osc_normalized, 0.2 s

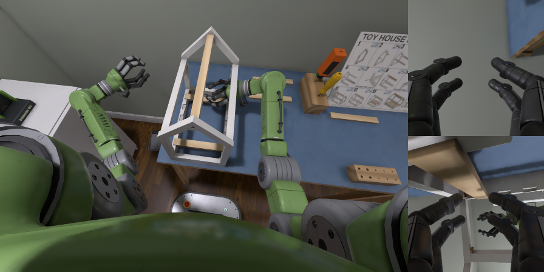R 571 40 81, 14 84 -52, -98 21 7, 35, tips 18 -25 147, 18 25 146, -18 25 146, -18 -25 146. L 615 341 151, 76 -65 0, 0 0 -100, 40, tips 18 28 146, 18 -28 146, -18 -28 147, -18 28 147. Base. Camera 95 10 644, 43 6 -90, 13 -99 0

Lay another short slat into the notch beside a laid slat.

[-0.054, -0.144, 0.021, 0.000, 0.000, 0.000, 0.45, 0.000, 0.000, 0.000, 0.000, 0.000, 0.000, 0.000, 0.000, 0.000, 0.000, 0.000, 0.000, 0.000, 0.000, 0.000, 0.000, 0.000, 0.000, 0.36, 0.000, 0.000, 0.000, 0.000, 0.000, 0.000, 0.000, 0.000, 0.000, 0.000, 0.000, 0.000, 0.000, 0.000, 0.000]
